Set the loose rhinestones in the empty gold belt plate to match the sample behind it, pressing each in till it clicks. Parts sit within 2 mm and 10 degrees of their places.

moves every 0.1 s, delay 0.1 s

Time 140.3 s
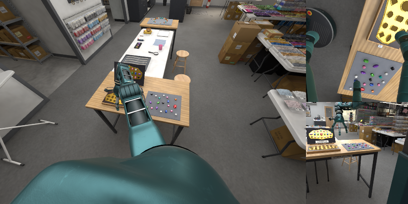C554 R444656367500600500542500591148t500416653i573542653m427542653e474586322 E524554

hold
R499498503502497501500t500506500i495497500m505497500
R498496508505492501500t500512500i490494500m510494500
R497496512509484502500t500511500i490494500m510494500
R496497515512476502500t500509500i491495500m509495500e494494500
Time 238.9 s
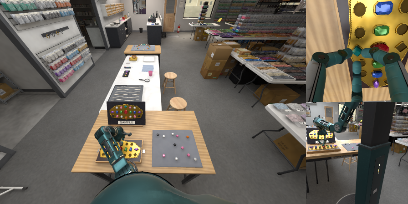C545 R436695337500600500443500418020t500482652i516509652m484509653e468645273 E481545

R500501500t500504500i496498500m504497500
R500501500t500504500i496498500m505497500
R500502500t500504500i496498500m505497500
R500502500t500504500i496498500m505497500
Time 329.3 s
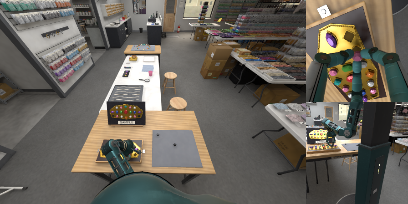C545 R456698314500600500422500438015t500484652i515508652m487508652e484653254 E481545

R500509500
hold
R500501500
hold
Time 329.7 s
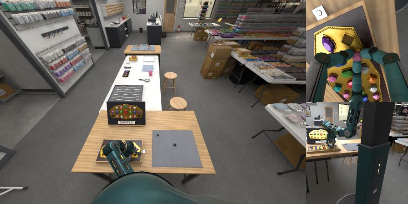C545 R456700314500600500421500438015t500484652i515508652m487508652e484653254 E481545

hold
R500500500t500505498i494497497m507497497
R500501500t500499500i499500500m501500500
Ri501500500m499500500
R500502500t500498500i501501500m499501500
R500501500t500498500i502501500m498501500
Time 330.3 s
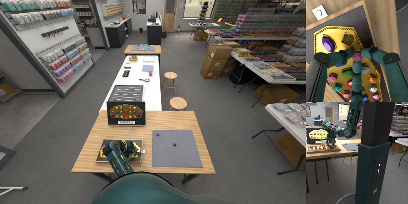C545 R456700314500600500421500438018t500483652i516509652m485508652e484653254 E481545

R500500500t500498500i502501500m498501500
R500498500t500498500
R500496500t500498500m498501500
R500489500m498501500
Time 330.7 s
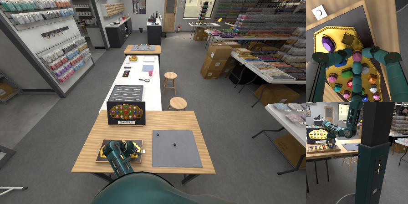C545 R456700314500600500421500438022t500481652i518510652m484509652e484653254 E481545

R500485500t500499500m498501500
R500488500t500499500i501500500
hold
hold
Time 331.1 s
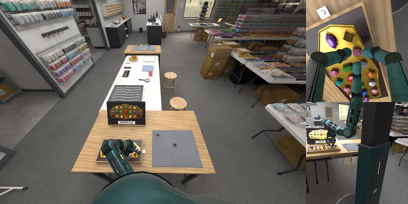C545 R456695314500600500421500438026t500479652i518510652m482511652e484653254 E481545

hold
R500501500t500504500i497498500m504498500
hold
R500501500t500504500i496498500m504498500
R500502499t500504500i496498500m504498500
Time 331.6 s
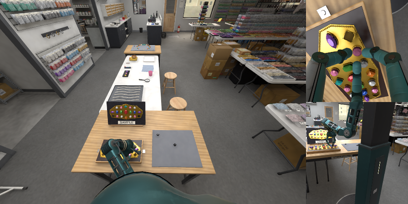C545 R456695314500600500421500438020t500482652i516509652m484509652e484653254 E481545

Rt500504500i496498500m504498500
R500501500t500504500i496498500m504498500
R500501500t500504500i496498500m504497500
R500502500t500504500i496498500m504497500
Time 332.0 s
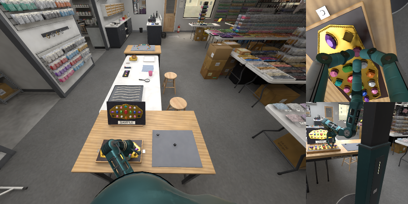C545 R456696314500600500421500438010t500487652i512507652m489507653e484653254 E481545

R500505500t500504500i496498500m505497500
R500508500t500504500i496498500m505497500
R500509500t500504500i498499500m501500500
R501512500t500505500i499500500
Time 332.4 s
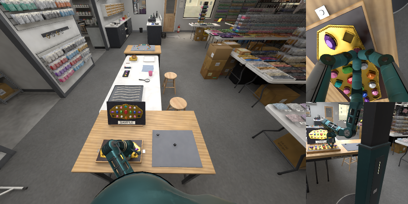C545 R456697315500600500421500439003t500491652i509505653m492505654e484653255 E481545

Rt500505497i492495495m509495494
hold
Rm510494495
hold
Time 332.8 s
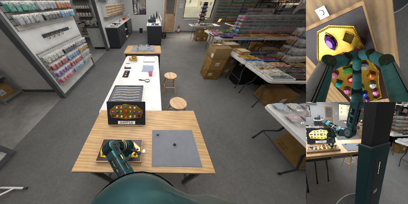C545 R455698315499600501421500439004t500492652i510506652m491505653e483653255 E481545

Ri491495496
R500503500t500498499i497498497m503498497
R502496500t500486501i507504500m492505500
R508490502t500479501i515509500m484509499
R518485504t500482501i516509502m483510501
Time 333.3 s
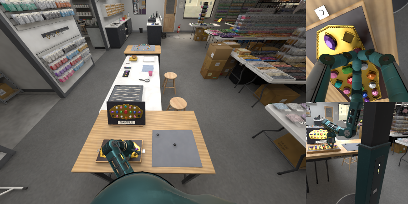C545 R456697314500600500421500438005t500488651i510506651m491505651e484653254 E481545

R535485507
R551488511
R561492515i502501500
R564495516
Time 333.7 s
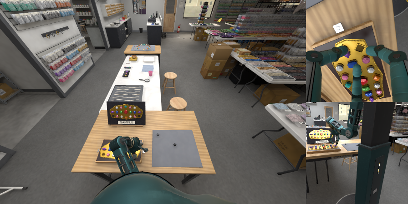C545 R472691318499600500421499438042t500470652i525514653m475515652e489653252 E481545

R566498517
R566501516
R566503516
R566504516
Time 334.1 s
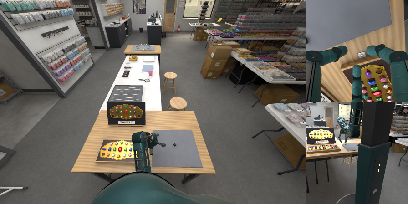C545 R496690324499600499421499439043t500470652i526515653m474515653e492654252 E481545

R566506517
R566509516
R563513516
R557516514501499499500
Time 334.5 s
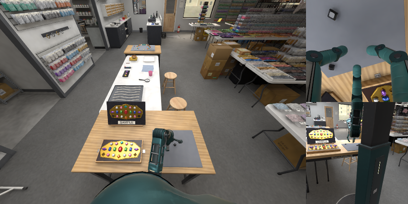C545 R527694331499600499421499439043t500470652i526515653m474515653e499652260 E481545

R541518510
R524517506
R509512503
hold
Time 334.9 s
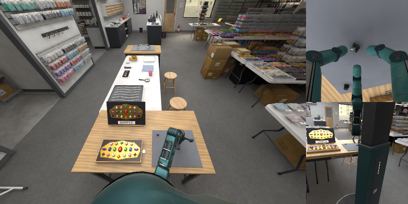C545 R542701335499600500422499438043t500470652i526515653m474515653e503651264 E481545

hold
hold
R501510500t500503500i497498500m503499500
R501518500t500508500i492496500m507496500
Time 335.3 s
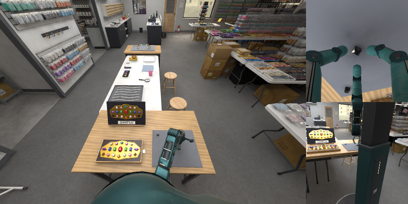C545 R542701335500600500422500438043t500470652i526515653m474515653e503651264 E481545

R500516500t500512500i489494500m510494500
R499508500t500512500i490494500m511494500
R500503500t500503499i495497498m505497498
R500501500t500501500i498499500m501499500
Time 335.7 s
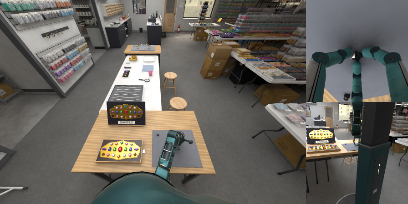C545 R542707335500600500422500438019t500483653i516509653m484509653e503651263 E481545

R500501500t500502499i496498498m504498498
Rt500507498i491495496m509495496
Rt500511496i486492493m514492493
Rt500511495i485491492m515491492
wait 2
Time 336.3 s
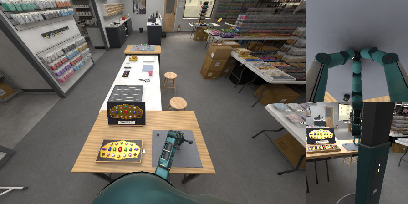C545 R542707335500600500422500438016t500485652i515508652m485509652e503651263 E481545

R496491499t500509496
R488482498
R472477497
R456476494500499500500
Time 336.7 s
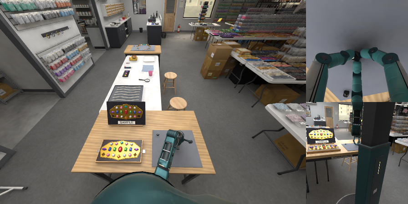C545 R539702334500600500422500438016t500486652i515508652m485509652e500652261 E481545

R445479492
R440483491499499500500
R438487491499499500500
R437490491
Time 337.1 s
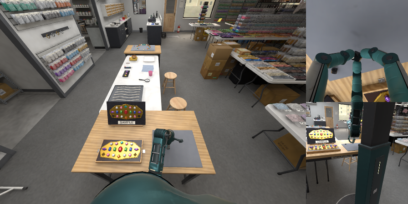C545 R516694331501600500423501437016t500486652i515508652m485508652e495653256 E481545

R436493491499499501500
R436494491499498501500
R436494491
R435495491500499501500
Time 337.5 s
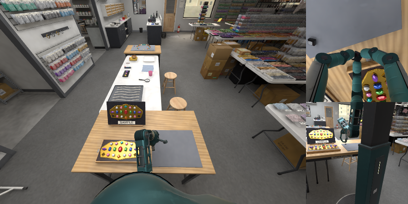C545 R490691327501600500424501435016t500486652i515508652m485508652e490653255 E481545

R435497492500499501500
R436498492499498501500i485492492m515493492
R435499491i485492492m515493492
R435499491i485493492m515493492
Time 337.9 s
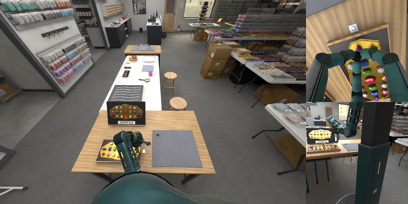C545 R464689324501600500425501434016t500486652i515508652m485508652e482652259 E481545

R435500491500499501500i485493492m515493492
R436501491500498501500i485493492m515493492
R436502491i485493492m515493492
R437503491i485493492m515493492
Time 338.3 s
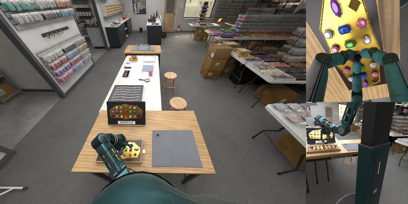C545 R440690320501600501426501433016t500486652i515508652m485508652e472649263 E481545

R439505491499499501500i485493492m515493492
R444506492i485493492m515493492
R457508494500499501500i485493492m515494492
R472508496i485493492m515494492
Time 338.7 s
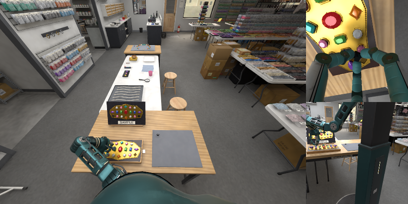C545 R415692317501600500427500432016t500486652i515508652m485508652e456641268 E481545

R487506498i485493492m515494493
Ri484493492m515494493
Ri484493492m515494493
Ri484493492m516494492
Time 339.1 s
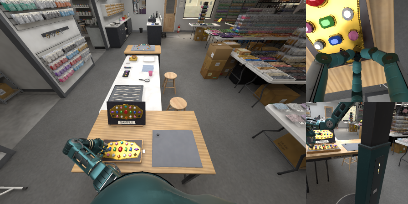C545 R407694315500600500427500431016t500486652i515508652m485509652e451638269 E481545

R500501500i484493492m516494492
R499509500500502500500i484493492m516494492
R499516500500504500500i484493492m516494492
R500515501i484493492m516494492
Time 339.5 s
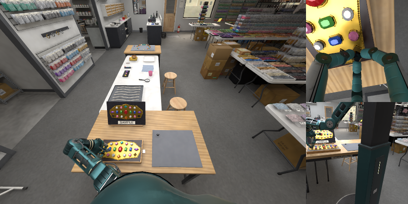C545 R407697316500600500426500433015t500486652i514508652m485509652e450637269 E481545

R500509501i484494492m516494492
R500503500500501500500i484494492m516494492
Ri484494492m516494492
Ri484494492m516494492
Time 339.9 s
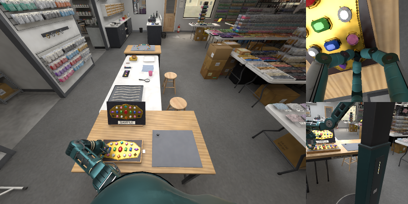C545 R407700316500600500424500435015t500486652i514508652m485509652e449637270 E481545

Ri484494492m516494492
Rt500507497i488495495m512496495
R500501500t500502499i496498498m504499498
Rt500499500i501500500m499500500
R500501500t500499500m499501500
R500502500t500498500i501501500m499501500
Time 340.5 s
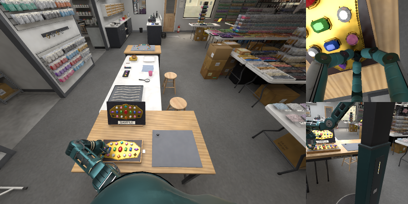C545 R407700316500600500424500435019t500484652i516509653m484509652e449637270 E481545

Rt500498500i502501500m498501500
R500500500t500496500i503502500m497502500
R500498500t500498500
R500496500i503502500m498501500
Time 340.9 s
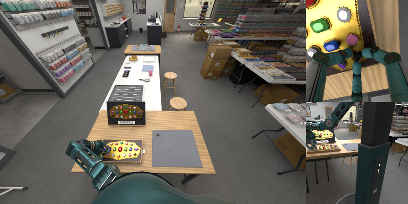C545 R407700316500600500424500435024t500481652i518510652m482511652e449637270 E481545

R500489500t500499500i501500500m500500499
R501484500t500498500m501500500
R500488500
hold
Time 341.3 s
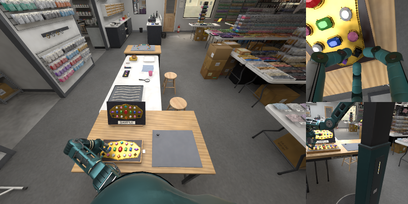C545 R407695316500600500424500435027t500479652i519511652m481511652e450637270 E481545

R500500500
hold
Rt500502500i498499500m502499500
Rt500504500i496498500m504498500
R500501500t500504500i496498500m504498500
Rt500504500i496497500m504497500
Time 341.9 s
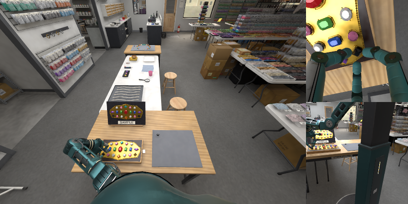C545 R407695316500600500424500435022t500481652i517510653m484510653e450637270 E481545

R499501500t500504500i496497500m504497500
R499501500t500504500i496497500m504497500
R500502500t500504500i495497500m505497500
Rt500504500i495497500m505497500
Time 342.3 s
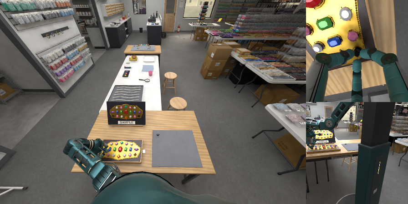C545 R407696316500600500424500435011t500486652i512507653m488507653e450637270 E481545

R500502500t500504501i495497500m505497500
R500505500t500504501i495497500m505497500
R500508500t500505500i495497500m504497500
R501511500t500503499i496497498m504498498
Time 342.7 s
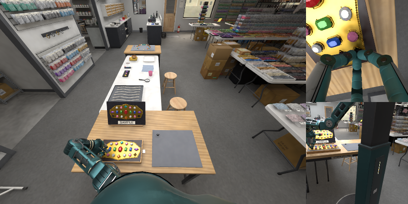C545 R407697316500600500424500435002t500491653i508505653m492504653e449637270 E481545

R501513501t500506496i491495494m509495494
R501513501t500505496
hold
hold
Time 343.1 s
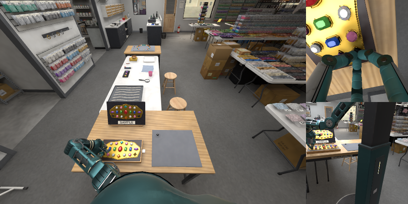C545 R405697317499600500424499435001t500493652i509505653m492504653e448636271 E481545

hold
R502504501t500504498m508495495
R503496501t500498499i497498497m502499497
R508490504t500486501i509505500m490505500
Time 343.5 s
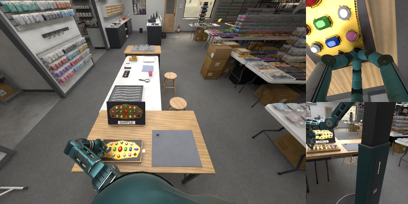C545 R406697316499600500424499435000t500493651i508505653m492504653e449636271 E481545

R517486507t500485501i518510501m482510501
R533487512t500482501i517510501m483510501
R547489518
R555492522500499500500
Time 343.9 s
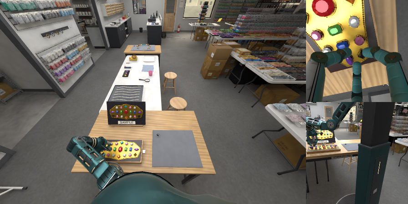C545 R416692320500600500424500435035t500474652i523513652m478513652e458641270 E481545

R557495524
R558498525
R559499524
R559500524
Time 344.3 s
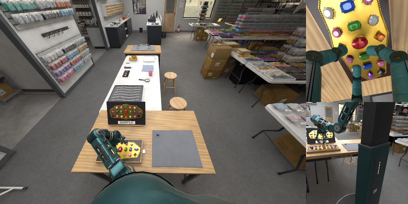C545 R437690328499600500425499434042t500471652i525515652m475515652e468646269 E481545

R559501524501499499500
R559502524
R559503524
R558504524
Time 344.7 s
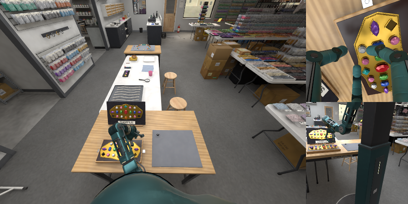C545 R462690338500600500426499433042t500471652i526515652m475515652e479648270 E481545

R558506524
R558507524
R558509524
R555512523
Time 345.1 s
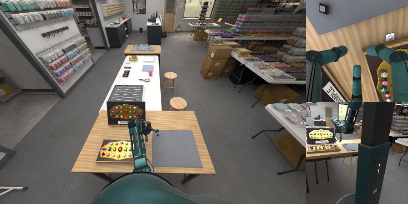C545 R489693349500600500426499433042t500471652i526515652m475515652e489648275 E481545

R550515520501499500500
R536516515
R521516509
R508510504
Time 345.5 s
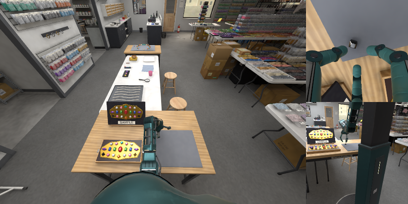C545 R507698356499600500426499433042t500470652i526515652m475515652e494646279 E481545

R501504501500500499500
hold
hold
R500509500t500502500i498499500m502499500
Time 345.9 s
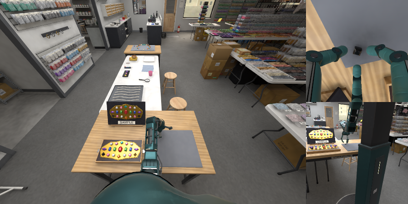C545 R509701357500600500426500433042t500470652i526515652m475515652e495646280 E481545

R500518500t500508500i493496500m507496500
R500517499t500512500i490494500m510494500
R500509500t500512500i490494500m510494500
Rt500502499i497498499m503498499
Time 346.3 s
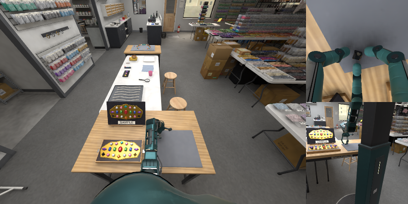C545 R509706357500600500426500433029t500478652i520512653m480512653e494646280 E481545

Rt500506497i492495496m508495496
Rt500508496i488493494m512493494
Rt500510496i487492493m513492493
R499499500m512493494
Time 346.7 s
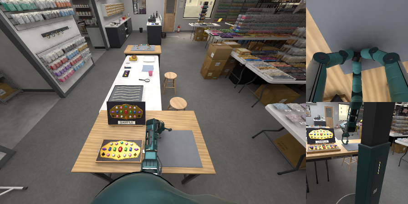C545 R509707357500600500426500433016t500484651i515508652m486508651e494646280 E481545

R498491498
R495482495500501500500
R486473487500502500500
R476469477500503500500
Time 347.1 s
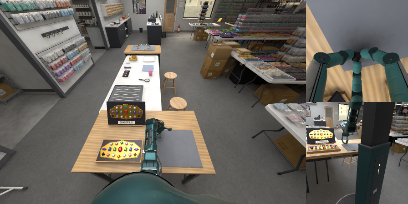C545 R508702356500600500425500433016t500485651i515508651m486508651e493647277 E481545

R468472468500503500500
R462478463500504500500
R459485460499505500500
R457491459499505500500
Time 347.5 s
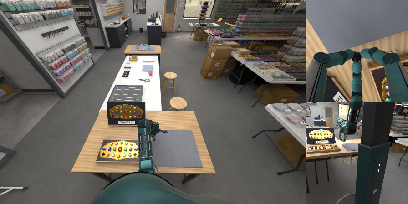C545 R494691343501600501422501437016t500485651i515508651m486508651e489651266 E481545

R457496459499505500500
R458499459499505501500
R459503460499505501500
R462507463499504501500
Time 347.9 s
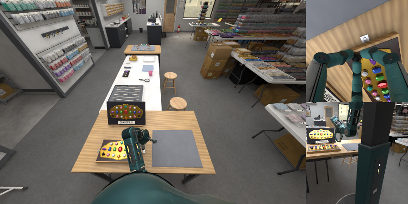C545 R478689327501600501418501442016t500485651i515508651m486508651e487652259 E481545

R472511472499503500500
R483513483499502500500
R492509492
hold
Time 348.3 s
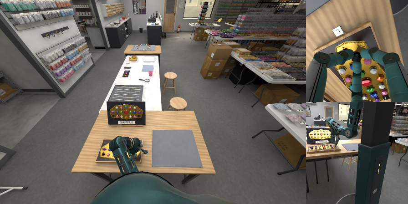C545 R466694315501600501416501446016t500485651i515508651m486508651e487653253 E481545

hold
hold
R499509500500504501500
R499517500500507500500
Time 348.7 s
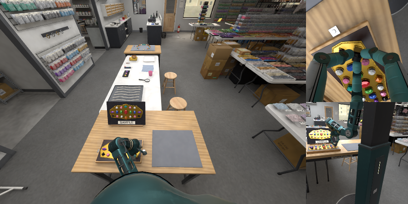C545 R466694315500600500415500447016t500485651i515508651m486508651e487653253 E481545

R500516500500505500500
R500509500500502500500
hold
R500501500
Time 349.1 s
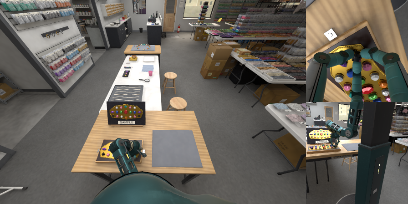C545 R466700315500600500412500452016t500485651i515508651m486508651e487653253 E481545

R500500500
hold
Rt500506497i490495495m509496495
R500501500t500502500i497498499m503499499
Rt500499500i501500500m499500500
R500501500t500499500i501501500
